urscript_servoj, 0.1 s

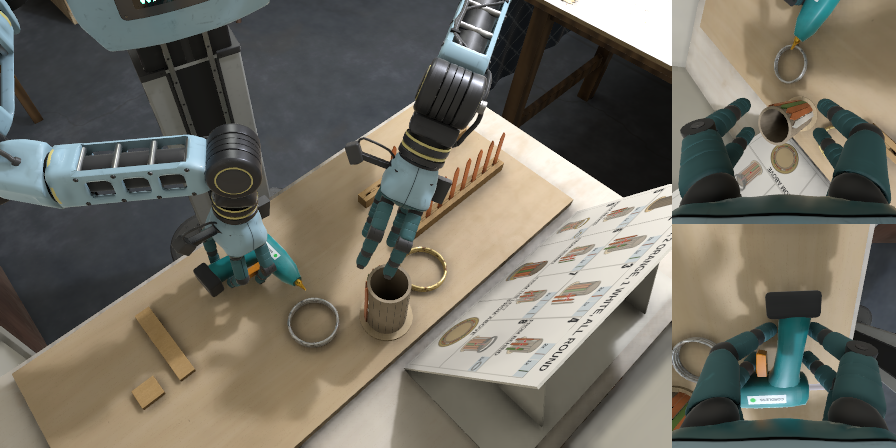R joints 69 24 -85 95 -114 97 56, 446 -80 71, 2 -17 -98, -97 -25 3, 29, tips 19 -15 131, 19 31 131, -19 27 131, -19 -34 131. L joints 81 47 -89 94 96 -52 5, 557 100 155, 23 -51 -82, -72 47 -50, 69, tips 19 42 131, 19 -43 131, -19 -43 131, -19 43 131. Torso joints 752. Base. Camera 893 -107 777, -52 23 -82, 43 90 -3
servoj([1.2007, 0.4150, -1.4800, 1.6663, -1.9870, 1.7007, 0.9784]) # right
rq_move(188) # right
set_thumb([0.019, -0.015, 0.131]) # right
set_index([0.019, 0.031, 0.131]) # right
set_middle([-0.019, 0.027, 0.131]) # right
set_ring([-0.019, -0.034, 0.131]) # right
servoj([1.4165, 0.8146, -1.5547, 1.6377, 1.6797, -0.9148, 0.0788]) # left
rq_move(98) # left
set_thumb([0.019, 0.042, 0.131]) # left
set_index([0.019, -0.043, 0.131]) # left
set_middle([-0.019, -0.043, 0.131]) # left
set_ring([-0.019, 0.043, 0.131]) # left
set_torso([0.752])
set_base([0.000, 0.000, 0.0000])

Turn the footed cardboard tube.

servoj([1.2281, 0.4916, -1.4935, 1.6581, -1.9896, 1.6484, 0.7296]) # right
rq_move(224) # right
set_thumb([0.019, -0.010, 0.129]) # right
set_index([0.019, 0.024, 0.130]) # right
set_middle([-0.019, 0.021, 0.130]) # right
set_ring([-0.019, -0.028, 0.131]) # right
servoj([1.4963, 0.6713, -1.5881, 1.4975, 1.6601, -1.1030, 0.1066]) # left
rq_move(96) # left
set_thumb([0.019, 0.043, 0.131]) # left
set_base([0.000, 0.000, -0.0001])
